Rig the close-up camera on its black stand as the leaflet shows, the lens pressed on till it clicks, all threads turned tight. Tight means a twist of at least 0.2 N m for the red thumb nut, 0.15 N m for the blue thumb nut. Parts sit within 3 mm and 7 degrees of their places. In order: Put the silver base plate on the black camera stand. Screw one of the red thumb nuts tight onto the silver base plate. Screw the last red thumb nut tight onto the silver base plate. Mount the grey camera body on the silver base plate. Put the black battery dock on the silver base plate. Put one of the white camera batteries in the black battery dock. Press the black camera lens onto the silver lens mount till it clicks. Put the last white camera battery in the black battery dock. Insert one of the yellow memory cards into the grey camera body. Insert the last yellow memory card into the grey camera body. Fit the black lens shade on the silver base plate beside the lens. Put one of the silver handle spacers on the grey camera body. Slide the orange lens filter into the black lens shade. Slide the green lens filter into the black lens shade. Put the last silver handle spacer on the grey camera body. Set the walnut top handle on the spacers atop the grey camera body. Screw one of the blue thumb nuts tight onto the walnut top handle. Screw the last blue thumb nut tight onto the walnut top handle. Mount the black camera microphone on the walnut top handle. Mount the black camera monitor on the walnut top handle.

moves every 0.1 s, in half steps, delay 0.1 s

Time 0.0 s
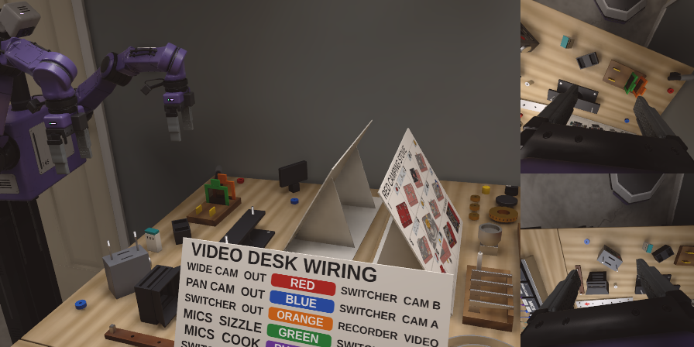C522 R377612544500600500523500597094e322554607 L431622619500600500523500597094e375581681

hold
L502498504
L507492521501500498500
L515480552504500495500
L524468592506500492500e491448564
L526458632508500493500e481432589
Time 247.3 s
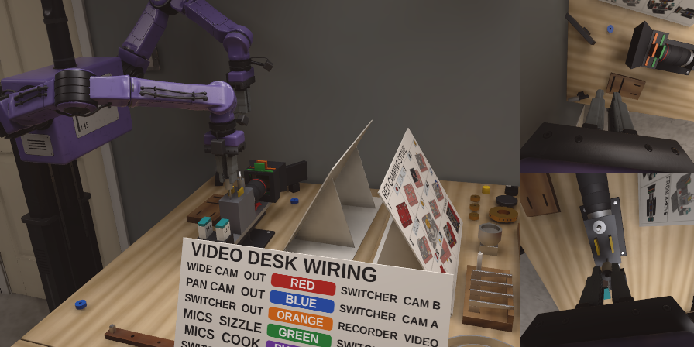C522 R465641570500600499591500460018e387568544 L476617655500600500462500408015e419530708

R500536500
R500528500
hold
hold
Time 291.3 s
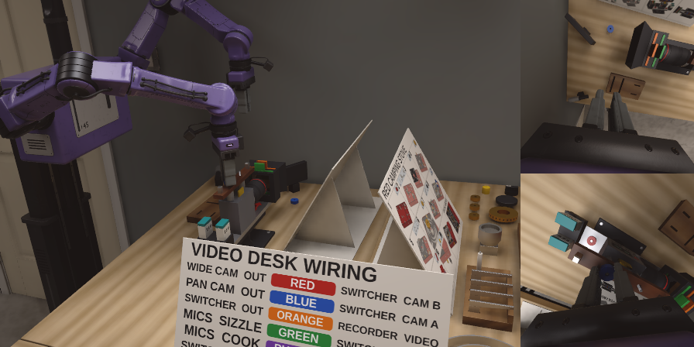C522 R465641570500600500477500597025e388560551 L477617655500600500462500408015e420530708

hold
hold
hold
R499500502500452500511
R499500502500406500500
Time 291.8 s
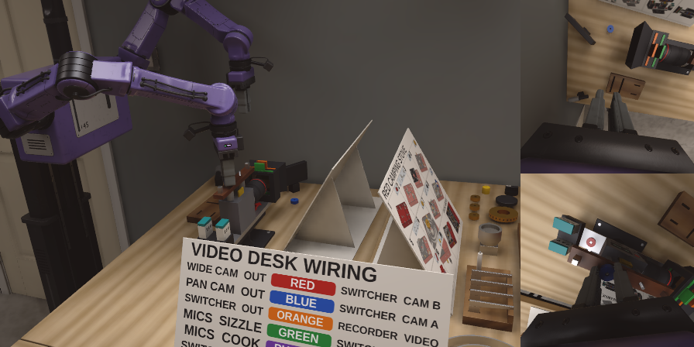C522 R465641570500600500479500598025e388560551 L476617655500600500462500408015e420530708

R499500502500366500500
R498498499500356500500
R500498497500354500500
R498500499500354500500
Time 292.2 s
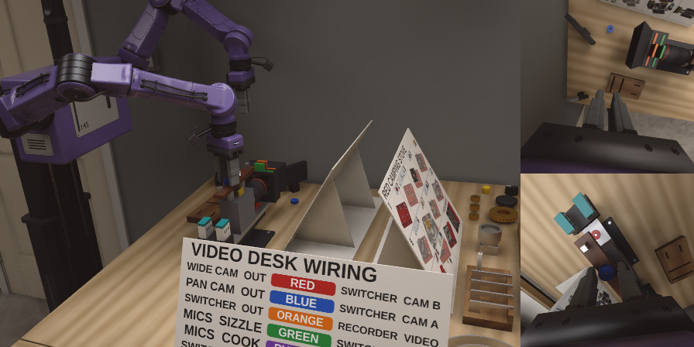C522 R465641570500600500426500567036e388561549 L477617655500600500462500408015e420530708

R500500500500354500500
R500500500499354502500
R500498500500354500500
R500500500500354500500
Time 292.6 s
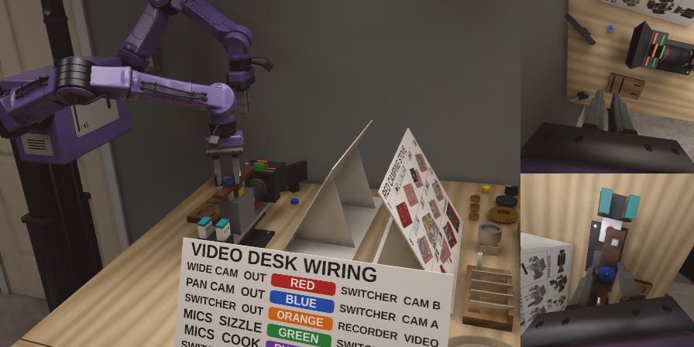C522 R465641570500600499402500480036e388563548 L476617655500600500462500408015e420530708

R500500500502354501500
R500500500500354500500
R500500500500354500500e502500501
R500500500500352500500
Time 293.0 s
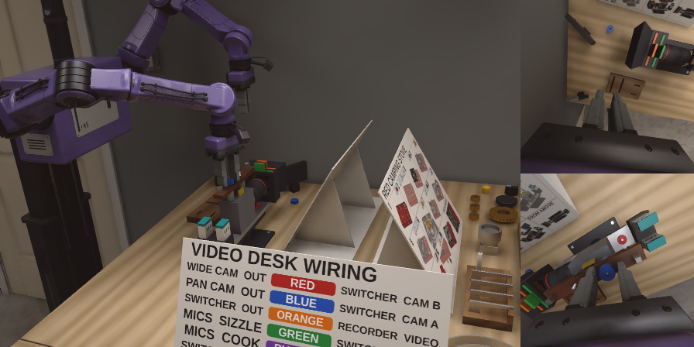C522 R465641570500600500450499413036e387564547 L476617655500600500462500408015e420530708

R500500500500352500500
R500500500500354503500
R500500500500354503500
R500500500502354501500
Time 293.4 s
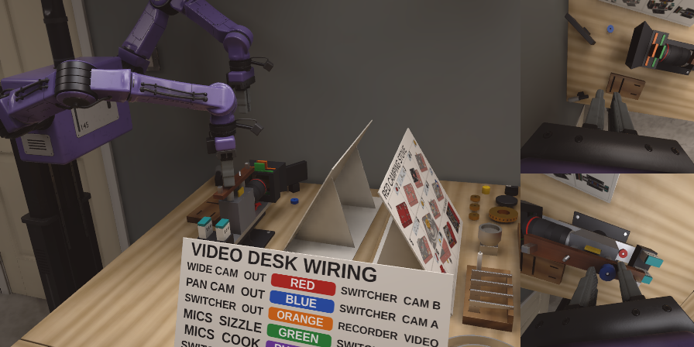C522 R465641570500600499522499402036e387565547 L476617655500600500462500408015e419530708

R500500500502354501500
R500500500500354500500
R500500500500354500500
R499500502502354501500
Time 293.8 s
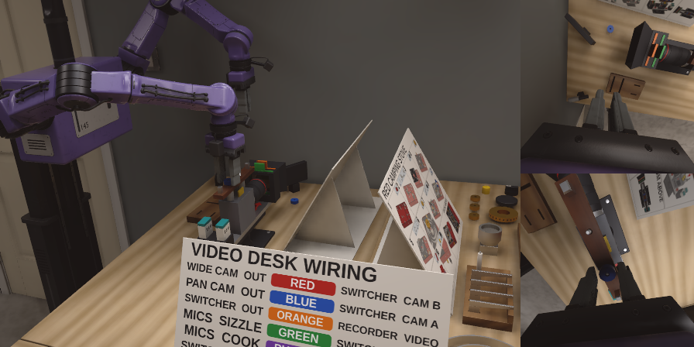C522 R465641570499600499587500451036e388566547 L477617655500600500462500408015e419530708

R500500500502354501500
R498500499502360501500
R498500499500400500500
R498500499500446500500
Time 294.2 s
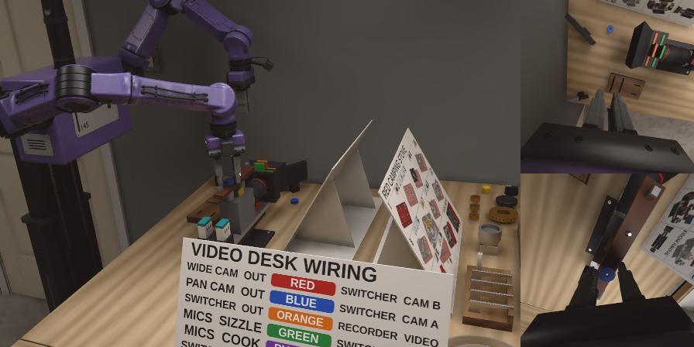C522 R465641570500600499595501532036e387566546 L477617655500600500462500408015e419530708

R500498500500482500500
hold
hold
hold
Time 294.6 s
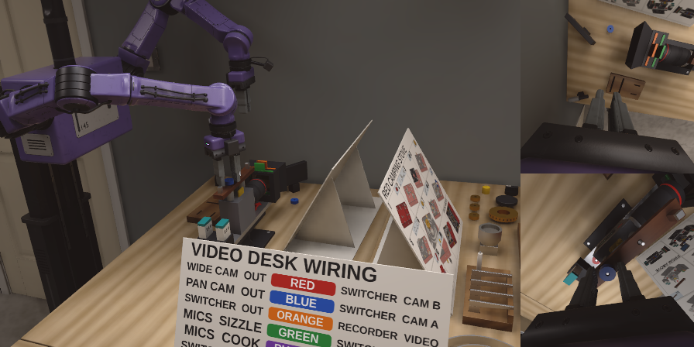C522 R465641570500600499584501554036e387567546 L476617655500600500462500408015e419530708

R500500500500550500464
R500500500500598500500e501494506
R500500500498640499500
R500500500498650499500
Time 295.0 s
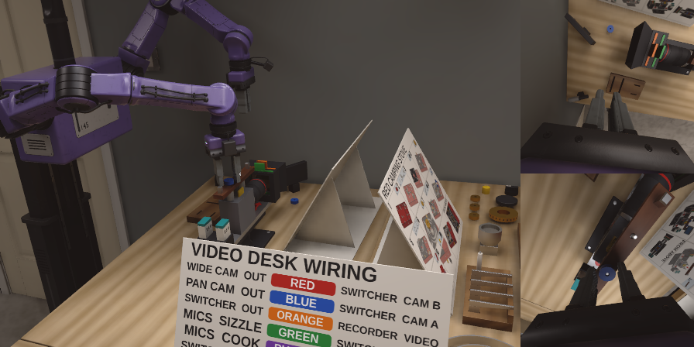C522 R465641570499600499599501514036e388566546 L476617655500600500462500408015e419531708

R499500502498654499500
R499502502500654500500
R500502500500654497500
R500502500498654499500
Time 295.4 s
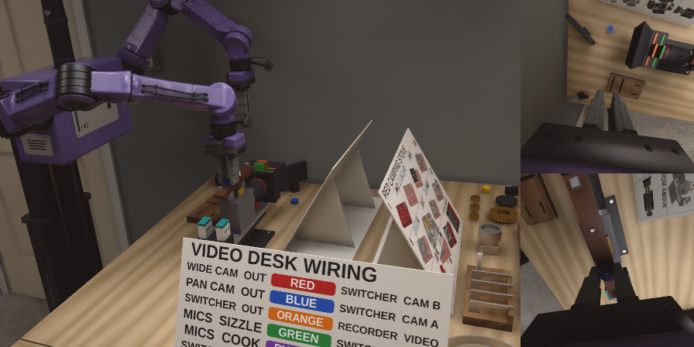C522 R465641570499600499574500432026e388566547 L476617655500600500462500408015e419531708

R500502500498654499500e499492504
R500502500498654499500
R500502500498654499500
R500504500498654499500
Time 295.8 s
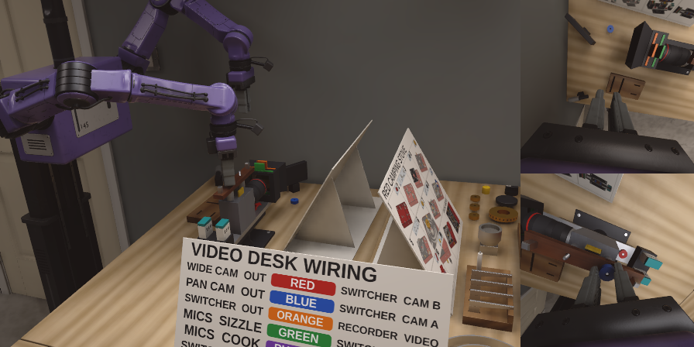C522 R465641570499600500505500400026e388565547 L476617655500600500462500408015e419530708

R500504500498654499500
R500506500497654500500
R500506500497652500500
R500506500497654500500e501492511
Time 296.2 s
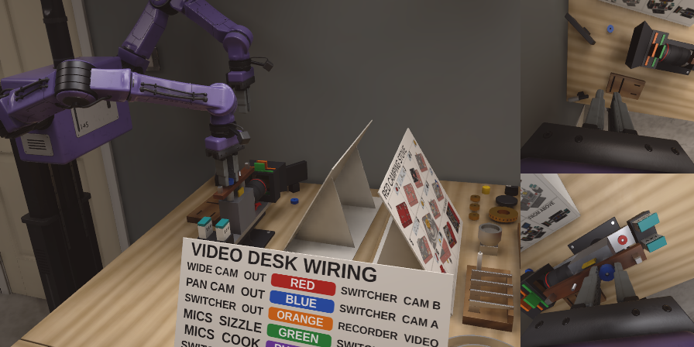C522 R465641570500600500426500433026e387564547 L476617655500600500462500408015e420530708

R500508500499654502500
R500508500500646500500
R500508500500604500500
R500508500500556500500
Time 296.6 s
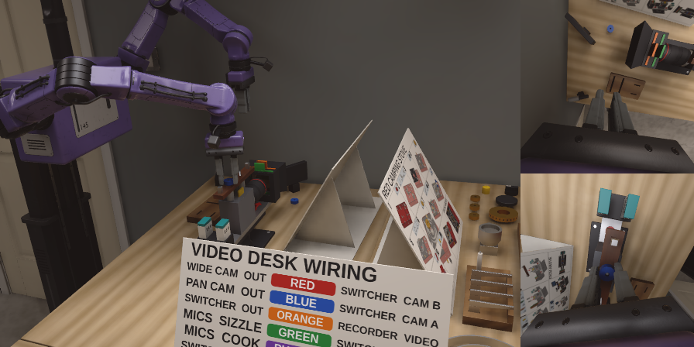C522 R465641570500600500402500519026e388563549 L476617655500600500462500408015e419531708

R500508500500520500500
hold
hold
hold
